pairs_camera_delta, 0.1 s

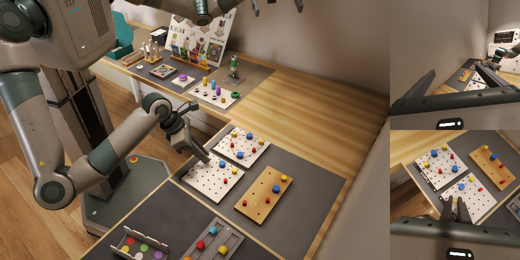R 34 90 892, 54 60 59, 7 67 -74, 16. L 278 -402 882, -3 80 -59, -99 4 11, 128. Camera 719, -7 -74 -67

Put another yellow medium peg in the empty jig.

R: position x=+0 y=+4 z=+2 rotation rx=+0.0 ry=+0.1 rz=+0.0 grip=-16 | L: position x=+0 y=+0 z=+0 rotation rx=+0.0 ry=+0.0 rz=-0.1
